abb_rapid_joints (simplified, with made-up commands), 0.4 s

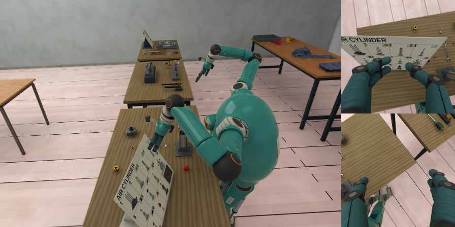R joints 83 125 -45 125 -68 84 -50, 330 -421 343, 41 -8 -91, -18 -98 1, 126, tips 0 -75 146, 12 74 147, -12 74 147. L joints 132 121 -87 127 -77 95 -47, 331 422 339, 42 8 -91, 16 -99 -1, 30, tips 0 24 146, 12 -23 147, -12 -23 147. Torso joints 478. Base. Camera -27 1092 940, 32 -80 -51, -93 -36 -3
T_ROB_R: MoveAbsJ [82.9,125.5,-44.6,125.1,-68.1,84.2,-50.3], v10, fine, tool0;
T_ROB_R: g_MoveTo 126.1;
T_ROB_R: Set_thumb [0.0,-74.9,145.6];
T_ROB_R: Set_index [11.5,73.7,146.7];
T_ROB_R: Set_middle [-11.5,73.7,146.7];
T_ROB_L: MoveAbsJ [131.7,120.8,-87.4,127.0,-76.8,94.8,-47.4], v10, fine, tool0;
T_ROB_L: g_MoveTo 30.2;
T_ROB_L: Set_thumb [0.0,24.2,145.6];
T_ROB_L: Set_index [11.5,-23.2,146.6];
T_ROB_L: Set_middle [-11.5,-23.0,146.6];
Set_torso [478.4];
Set_base [0.0,0.0,0.0];

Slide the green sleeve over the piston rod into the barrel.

T_ROB_R: MoveAbsJ [82.9,125.7,-44.6,125.2,-68.0,84.1,-50.3], v150, fine, tool0;
T_ROB_R: Set_index [11.5,73.6,146.8];
T_ROB_R: Set_middle [-11.5,73.6,146.8];
T_ROB_L: MoveAbsJ [131.7,120.8,-87.4,127.1,-76.8,94.9,-47.4], v200, fine, tool0;
T_ROB_L: g_MoveTo 30.0;
T_ROB_L: Set_thumb [0.0,24.8,145.8];
T_ROB_L: Set_index [11.5,-23.3,146.5];
T_ROB_L: Set_middle [-11.5,-22.7,146.7];
Set_base [-1.4,-51.7,7.5];
